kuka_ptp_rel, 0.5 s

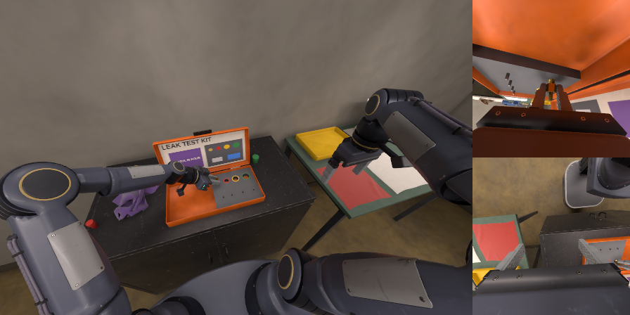R joints 30 -16 2 98 -17 88 -29, 255 -423 270, 0 0 -100, 0 100 0, 110. L joints 1 47 22 99 15 20 -78, 512 -59 50, 19 -68 -70, 96 27 0, 21. Torso joints 533. Base. Camera 50 -24 650, 68 -20 -70, -28 -96 0

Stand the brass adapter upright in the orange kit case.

L: PTP_REL {A1 0.85, A2 1.45, A3 0.41, A4 0.11, A5 -0.29, A6 -1.19, A7 -0.89}
L: GRIP(15.7)
